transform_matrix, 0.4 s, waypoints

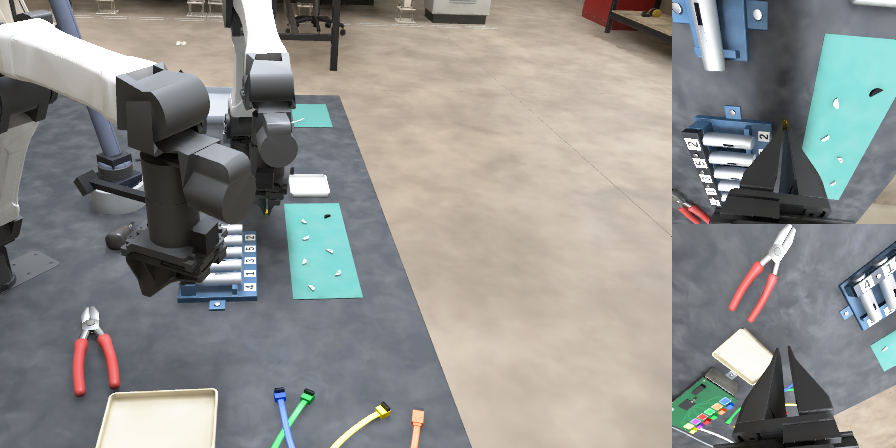R 398 -276 127, -5 5 -100, -22 97 6, 11. L 291 91 47, -4 -3 -100, 84 54 -5, 5. Camera 926 -707 588, -46 74 -49, 84 55 5
right matrix: -0.974 -0.219 -0.051 0.398 -0.222 0.974 0.051 -0.276 0.039 0.061 -0.997 0.127; gripper: 0.011
left matrix: -0.537 0.843 -0.038 0.291 0.844 0.536 -0.031 0.091 -0.006 -0.048 -0.999 0.047; gripper: 0.005

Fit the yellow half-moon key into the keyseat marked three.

right matrix: -0.783 -0.621 0.035 0.394 -0.616 0.782 0.100 -0.236 -0.090 0.057 -0.994 0.140
left matrix: -0.652 0.738 -0.173 0.293 0.758 0.627 -0.180 0.068 -0.024 -0.248 -0.968 0.083; gripper: 0.000
